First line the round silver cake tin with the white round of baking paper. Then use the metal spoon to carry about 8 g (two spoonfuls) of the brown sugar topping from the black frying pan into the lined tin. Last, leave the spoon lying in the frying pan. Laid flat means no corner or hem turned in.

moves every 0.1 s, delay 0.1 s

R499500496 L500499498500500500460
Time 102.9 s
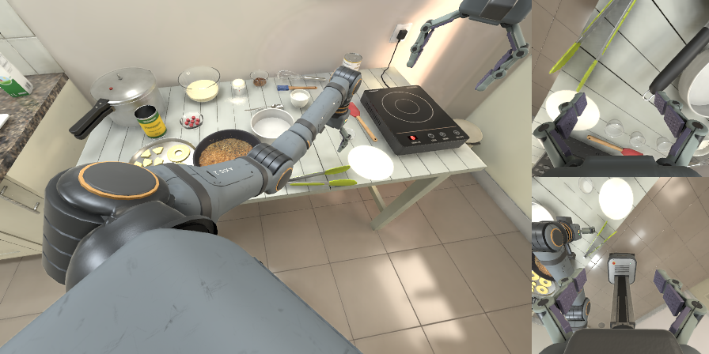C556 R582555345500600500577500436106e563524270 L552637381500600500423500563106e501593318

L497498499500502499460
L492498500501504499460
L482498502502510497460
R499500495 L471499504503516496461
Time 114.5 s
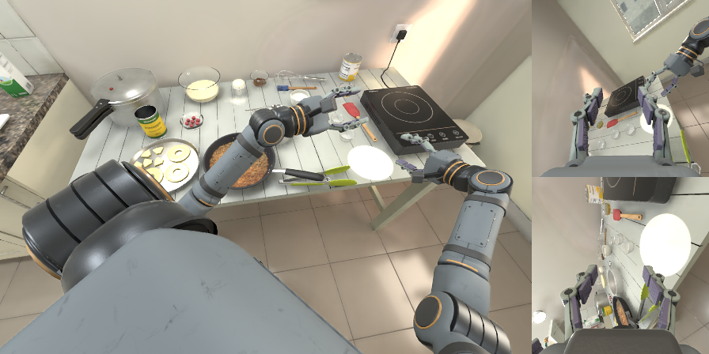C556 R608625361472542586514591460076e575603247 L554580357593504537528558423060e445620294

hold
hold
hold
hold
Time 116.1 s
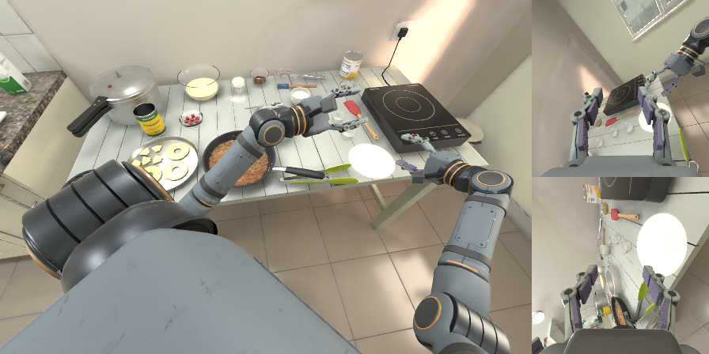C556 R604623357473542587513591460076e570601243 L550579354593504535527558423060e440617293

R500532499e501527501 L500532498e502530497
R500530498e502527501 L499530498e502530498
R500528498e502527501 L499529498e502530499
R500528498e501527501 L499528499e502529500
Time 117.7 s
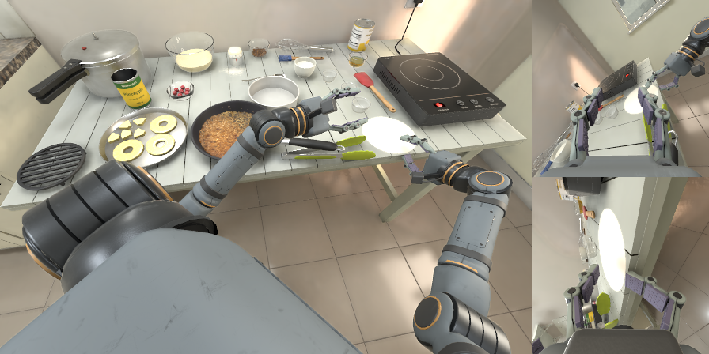C555 R608622361474542587513591460071e573599247 L554578357594504535527557423060e443616296

L499500499
hold
hold
hold
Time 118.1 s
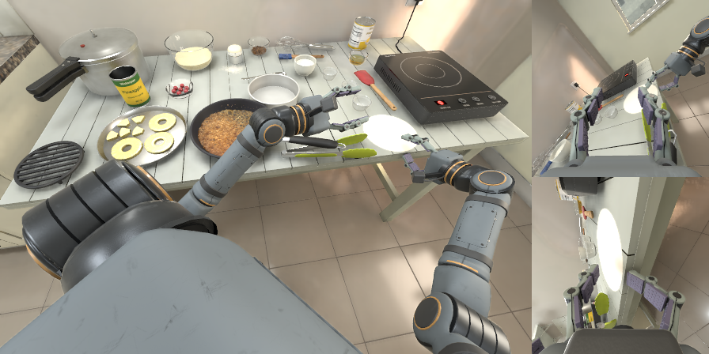C555 R608620361474542587513591460071e573599247 L554576357594504535527558423060e443616297

hold
R499503500
R499506501
R499513502
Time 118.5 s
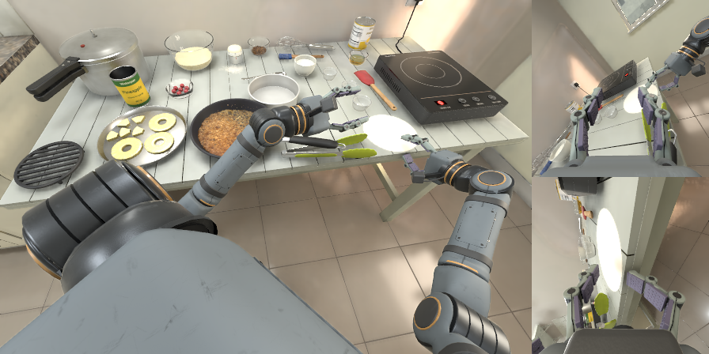C555 R608621361474542587513591460071e573599247 L554576357594504535527558423060e443616297

R500518503500500501500
R500521503
R500520501
R501513494 L500499499
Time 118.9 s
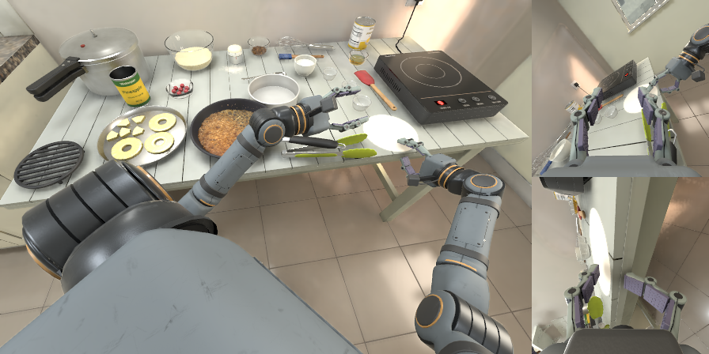C555 R608626362473542587512591460070e573598248 L554577358594504535527558423060e443616297

R502507487
R503505479
R504504476
R504504477
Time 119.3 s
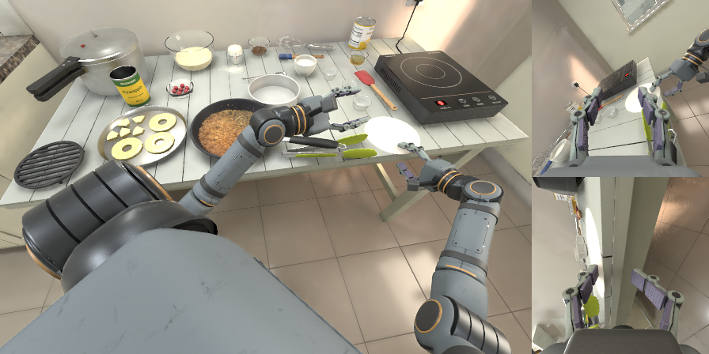C555 R609628358473541587512591461074e573600246 L554577357594504535527558423060e444616297

R503503480
hold
hold
hold
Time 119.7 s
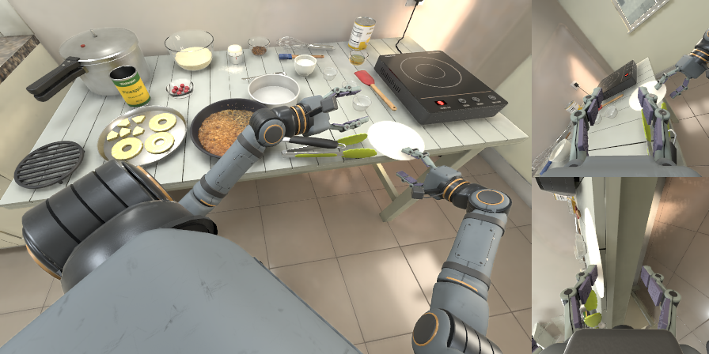C555 R609628353473541587512591460076e573604241 L554576357594504535527558423060e444616297

R500502497
hold
hold
R500498497502500501500
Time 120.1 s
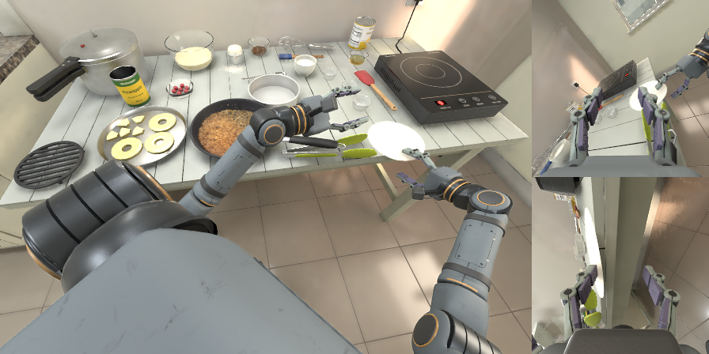C555 R609628353473541587512591460077e573604241 L554576357594504535527558423060e444616297

R500494497505500502500
R501485497512500504500
R501477497517500505460
R501474497519500505460
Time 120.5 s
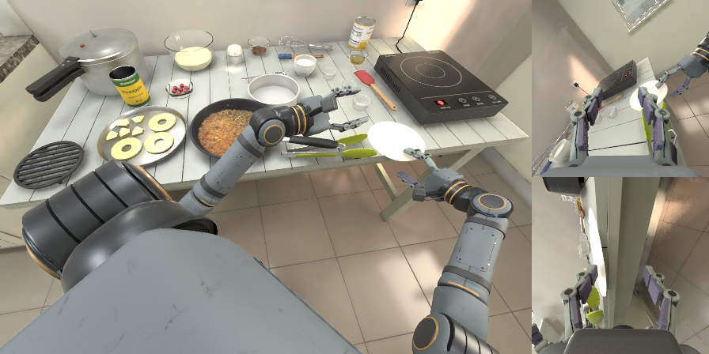C555 R609626352472535589510594466076e572605239 L554577357594504535527558423060e443616297

R501476497517500505460
R501484497511500504460
R501491498506500502460
R500496499502500501460
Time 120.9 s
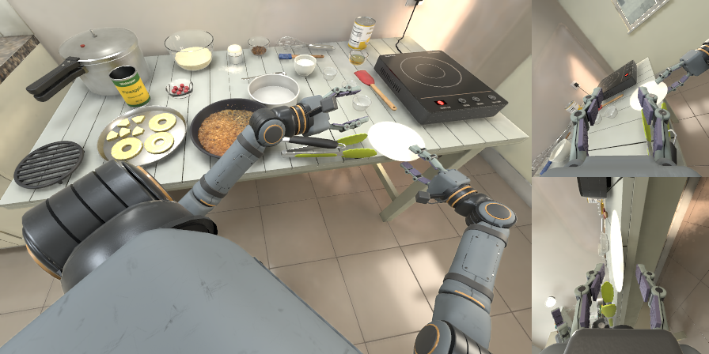C555 R610620352471518594505598482046e573606237 L554576357594504535527558423060e443616297

R500498499501500500460
hold
hold
hold
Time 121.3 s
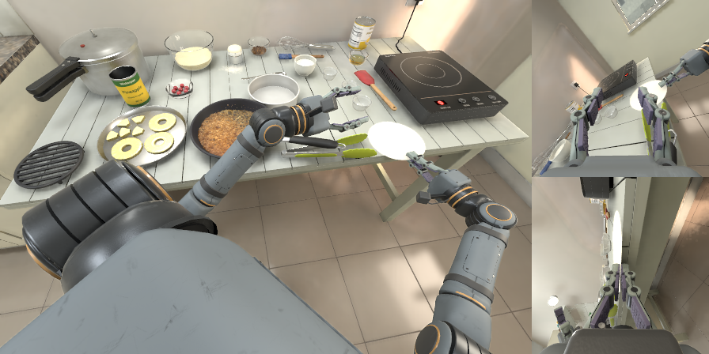C555 R610619352471517594505599484001e573606237 L554577357594504535527558423060e443616297

R499498499
R499493499502500501500
R499487499504500501500
R499474499508500503500
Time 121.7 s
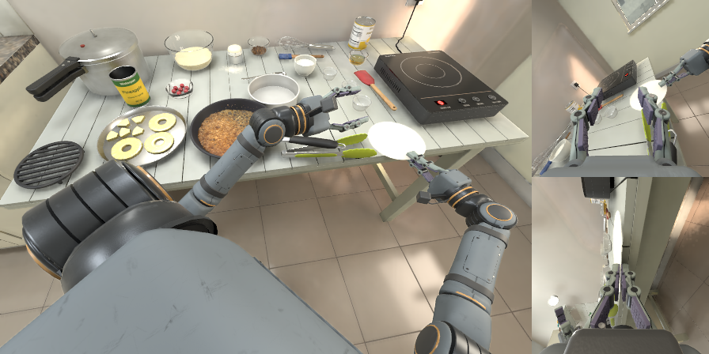C555 R610619352471516594504599484001e573606237 L554577357594504535527558423060e443616297

R500462499511500503500
R500451499515500505500
R499445499517500505500
R496443499517499506500
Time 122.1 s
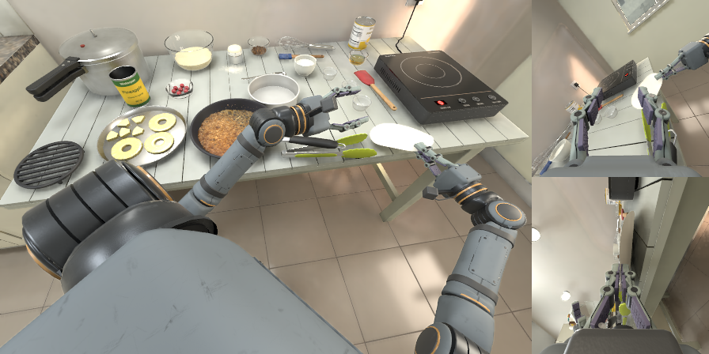C555 R610608352471504596501600496001e573606236 L554577357594504535527558423060e443616297

R492443499517499505500
R485444501515497505500
R478445502513496505500
R470447503511495504500
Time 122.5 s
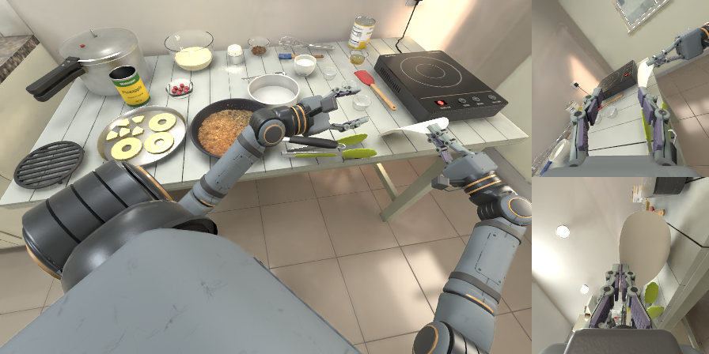C555 R607591352470487594496599512001e572607237 L554577357594504535527558423060e443616297

R464450504509494503500
R464457504507494503500
R467464503506494502500
R475474502504495502500
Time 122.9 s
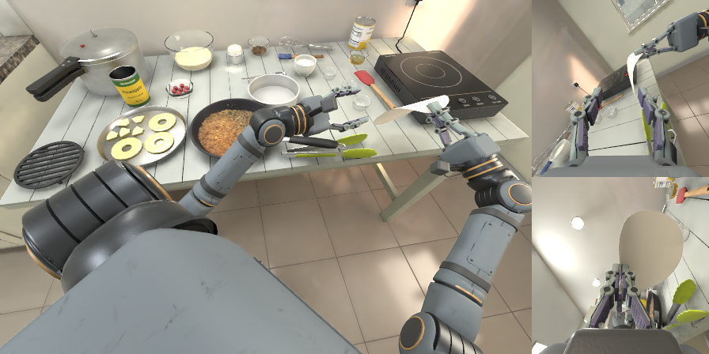C555 R597576354465477591491597521001e568607240 L554577357594504535527558423060e443616297

R483482501503496501500
R490490500
hold
hold
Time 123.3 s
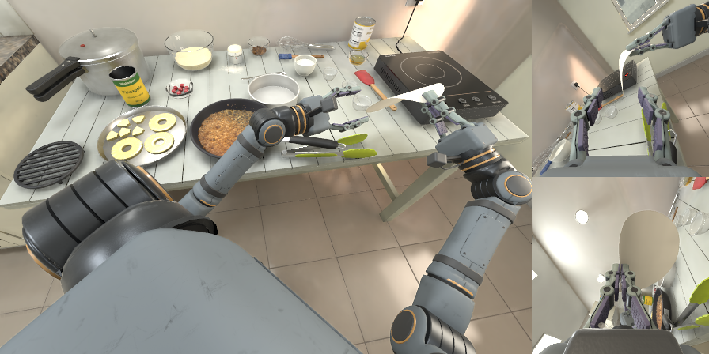C555 R592571355462474589489597523001e565606242 L554577357594504535527557423060e444616297

hold
hold
hold
hold
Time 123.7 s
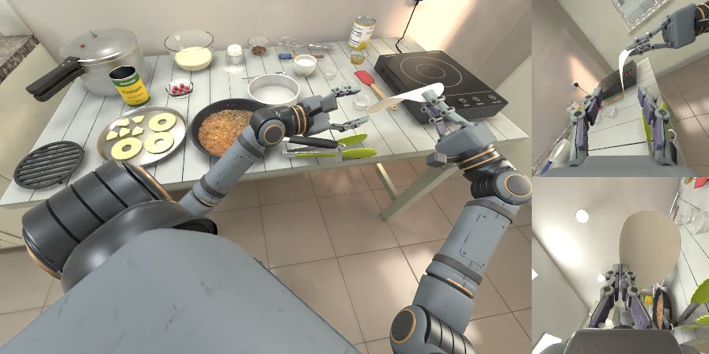C555 R592570355461474588489597524001e565606243 L554577357594504535527558423060e443616297

hold
L510501502498497497474
L520502504497495495500
L532502508496494495500
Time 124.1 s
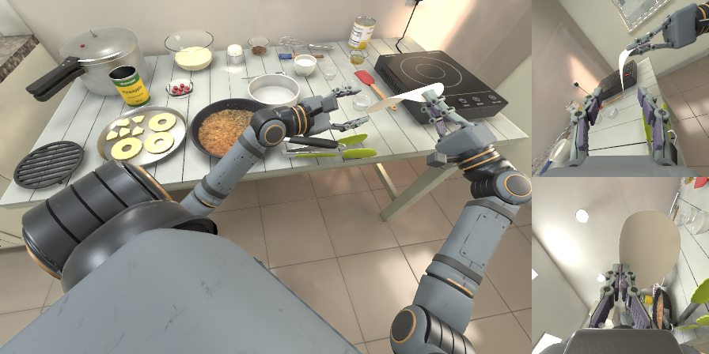C555 R592570355461474588489597524001e565606243 L555577358593503536528557423056e444616296

L536501509497495496500
L532500509
L523500507
L513499504
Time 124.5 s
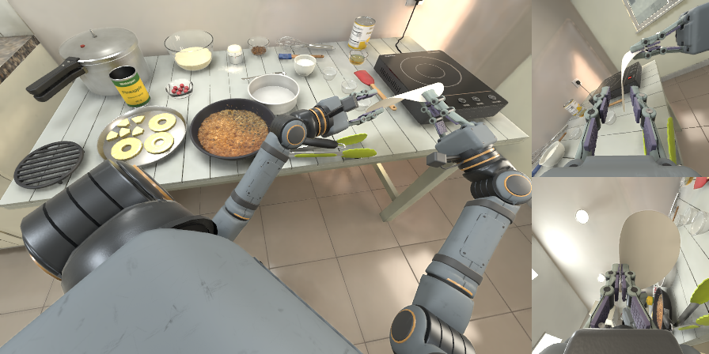C555 R592570355461474589489597524001e564606243 L565578361591500541535553422034e465620286

hold
hold
L500499499500500500466
hold
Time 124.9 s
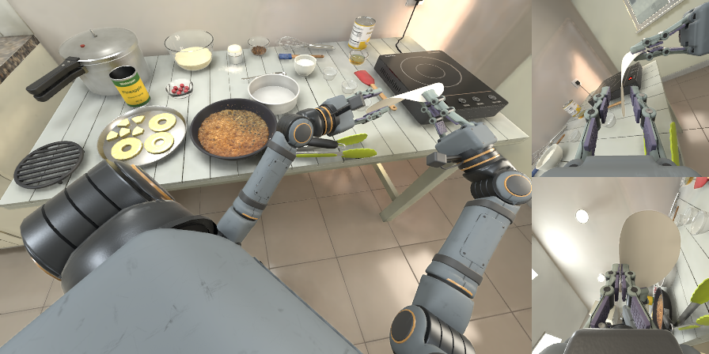C555 R592570355461474588489597524001e565606243 L567577362591500541535553422034e470620285

hold
hold
hold
hold
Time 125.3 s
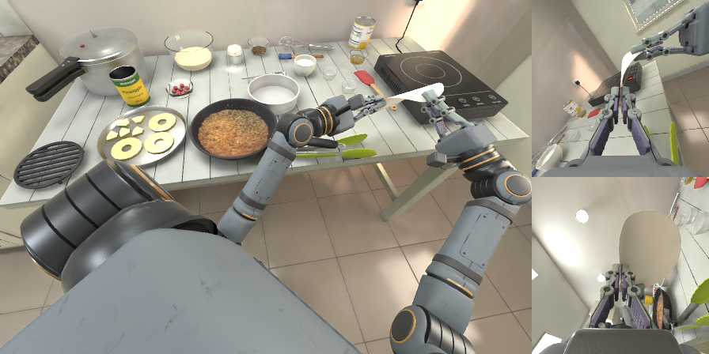C555 R592570355461474588489597524001e565606243 L567577362591500541535553422002e470620285

hold
hold
hold
hold
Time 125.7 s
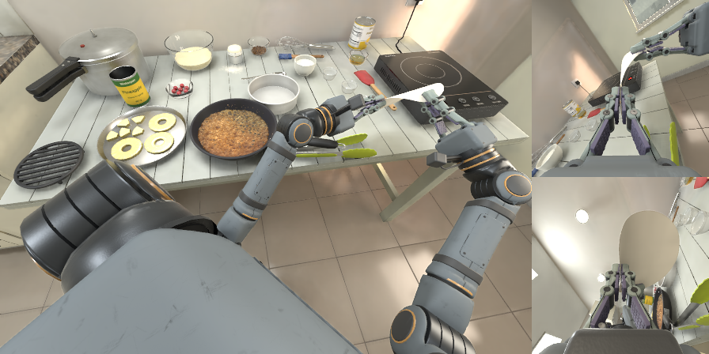C555 R592570355461474588489597524001e565606243 L567578362591500541535553422001e470620285

hold
hold
L499499500
hold
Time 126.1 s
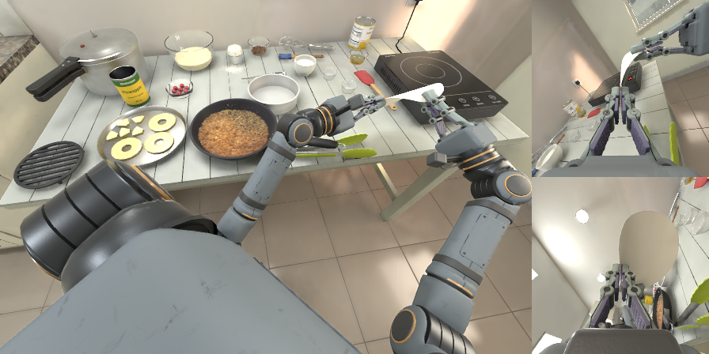C555 R592570355461474588489597524001e565606243 L567578362591500541535553422001e470620285

hold
L499499500
hold
hold
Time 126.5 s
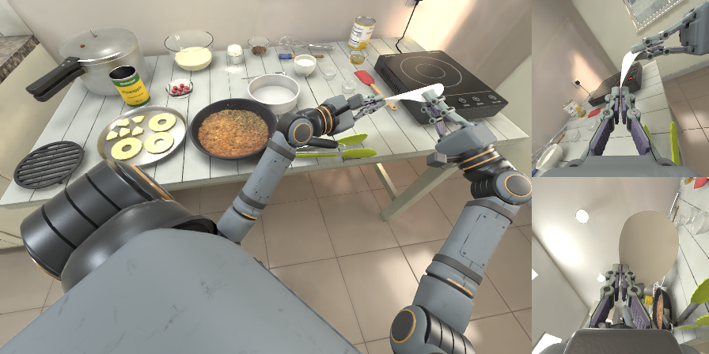C555 R592570355461474588489597524001e565606243 L567578362591500541535553422001e470620286

L499499499
hold
R500498499500500500540
R500498499500500500540
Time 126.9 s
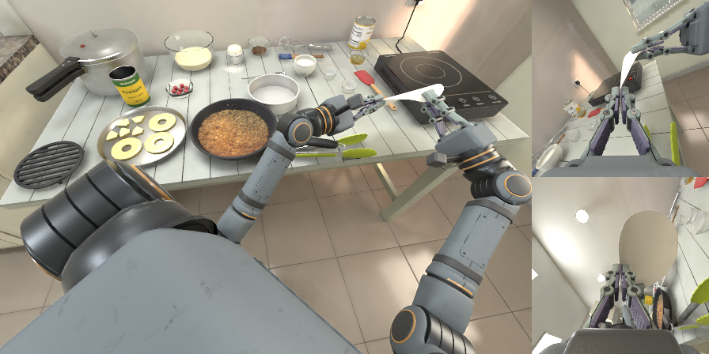C555 R592570355461474588489597524001e565606243 L567578362591500541535553422001e470620286

R500498499500500500540
R499499499500500500536
hold
hold
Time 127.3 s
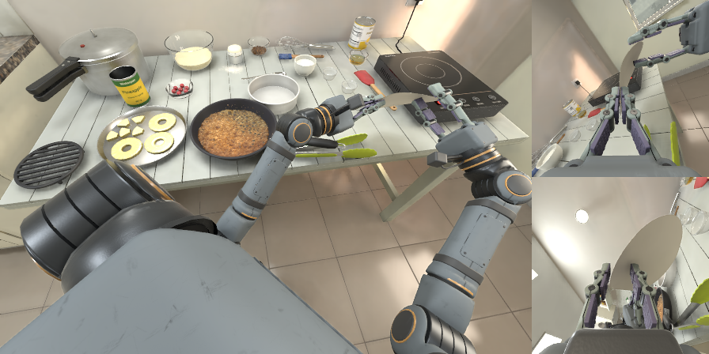C555 R592570355461474588489597523041e565606243 L567578362591500541535553422001e470620286

hold
hold
hold
R501499495
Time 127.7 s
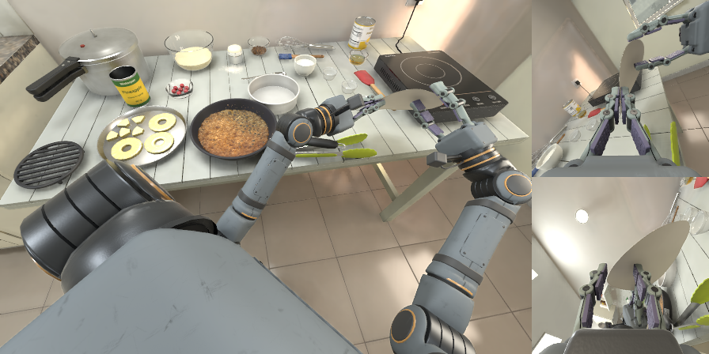C555 R592570355461474588489597523045e565606243 L567578362591500541535553422001e470620286

R503499490
R509499479 L496497502501501501500
R514499468 L492495507504502502500
R517499461 L483491518508504503500
